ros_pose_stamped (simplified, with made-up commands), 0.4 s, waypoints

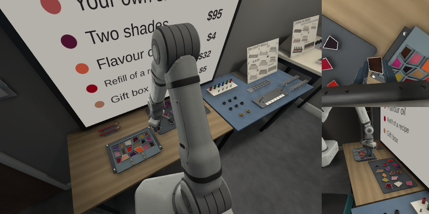R 466 79 63, 1 -1 -100, -82 58 -1, 30. Base. Camera 1 137 774, 66 -11 -74, -17 -99 0
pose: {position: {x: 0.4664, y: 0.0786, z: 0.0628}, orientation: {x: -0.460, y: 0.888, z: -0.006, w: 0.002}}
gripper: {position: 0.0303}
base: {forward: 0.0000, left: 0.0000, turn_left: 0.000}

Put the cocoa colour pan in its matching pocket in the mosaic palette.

pose: {position: {x: 0.3962, y: 0.1221, z: 0.0495}, orientation: {x: -0.198, y: 0.980, z: -0.002, w: -0.001}}
gripper: {position: 0.0000}
base: {forward: 0.0001, left: 0.0000, turn_left: 0.000}
